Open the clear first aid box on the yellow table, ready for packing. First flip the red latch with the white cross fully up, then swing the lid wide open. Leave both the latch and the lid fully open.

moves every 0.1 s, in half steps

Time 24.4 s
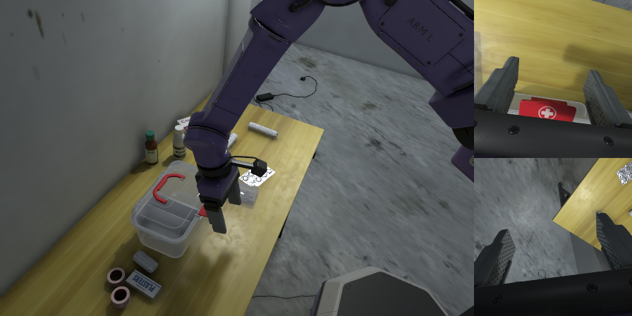C543 R604566436500600500406500465094e686499427 L510647360526596490463500407075e534519362

L502514500517500544460
L500512500517500544460
L498512502517500544490
L494512502517500544500
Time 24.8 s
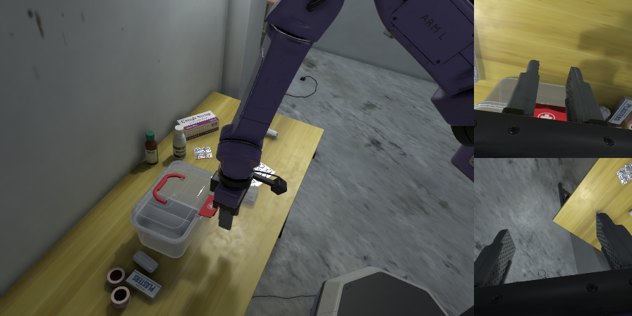C543 R604566436500600500406500465094e686499427 L510650360496600502463500407033e535514355

L492512504517500544500
L490510504517500544500
L488510504517498544500
L486508506517498544500
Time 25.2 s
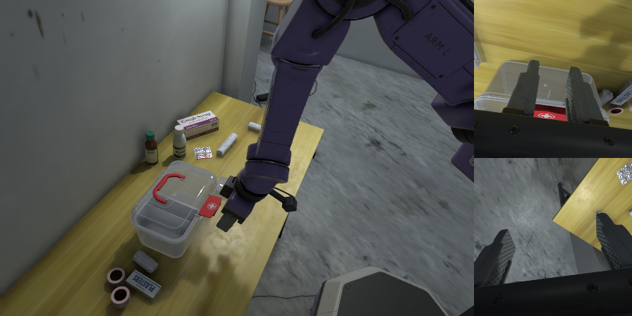C543 R604566436500600500406500465094e686499427 L509652360470595512463500407033e531517343

L484506506517498544500
L482502506517500544500e477550477
L482500506515500540500e480548489
L486500506513500532500
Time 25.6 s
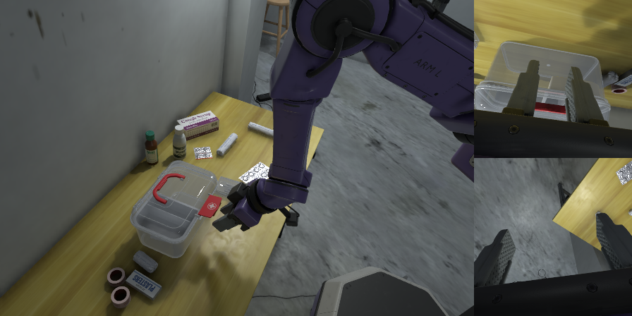C543 R604566436500600500406500465094e686499427 L506653362447582521463500407033e527525338

L490500504509500520500
hold
hold
hold
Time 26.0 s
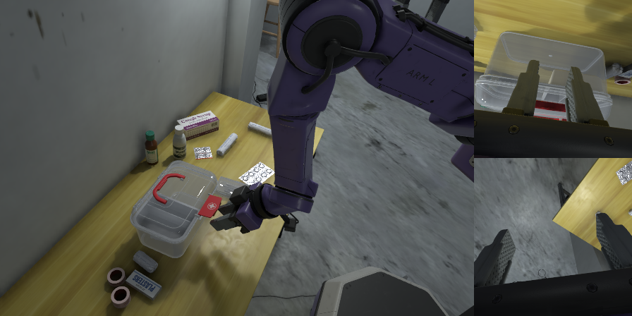C543 R604566436500600500406500465094e686499427 L505653362440577524463500407033e526529336

L494492502502500510500
L488482504506500518500
L488468504506500518500
L490454504504500512500
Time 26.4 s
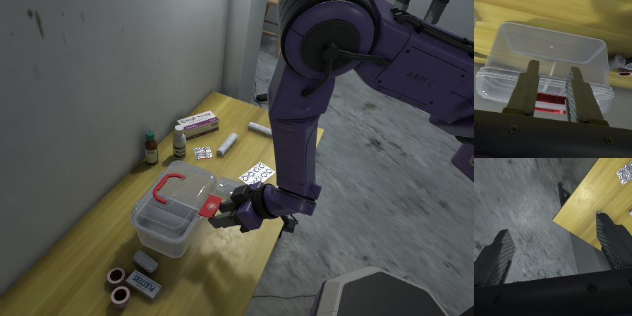C543 R604566436500600500406500465094e686499427 L503651362436572525463500407033e526529336

L488438506
L482424506e537418539
L470410513e553402551
L456402517e568398568
